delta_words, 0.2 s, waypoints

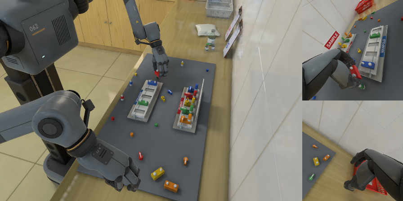R -83 503 249, 0 100 0, 93 0 -37, 60, tips 17 9 123, 27 85 125, 6 85 125, -13 40 66. L 41 667 925, -1 100 0, -50 0 87, 44, tips 17 -15 124, 26 -75 124, 6 -75 124, -14 -43 56. Base. Camera 755, 0 69 72, 100 0 0

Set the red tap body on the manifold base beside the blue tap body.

R right 0 close 1t500500500i500500500m500500500r500500500 L left 10 near 15 ccw 7 close 15t501489498i500506499m500506499r500500500 B500500500
